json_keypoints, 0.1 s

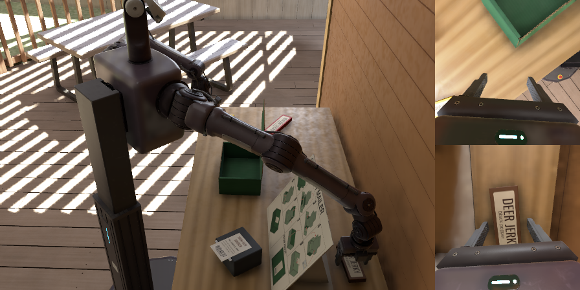R 390 -660 819, 13 18 -97, 81 -59 0, 82. L 460 175 903, 7 -28 -96, -100 -8 -5, 85. Base. Camera -539 -1164 1950, 50 66 -56, 78 -62 -2
{"right": {"points": [374.3, -681.9, 936.3, 348.5, -630.3, 819.5, 430.8, -689.8, 819.1]}, "left": {"points": [451.3, 208.2, 1018.0, 408.2, 170.8, 900.2, 512.4, 179.3, 905.8]}, "base": [0.0, 0.0, 0.000]}

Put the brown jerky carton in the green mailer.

{"right": {"points": [374.5, -682.1, 935.9, 349.9, -631.4, 819.1, 429.7, -689.2, 818.7]}, "left": {"points": [451.1, 208.2, 1018.0, 407.9, 170.8, 900.2, 512.2, 179.3, 905.9]}, "base": [0.1, 0.0, 0.000]}
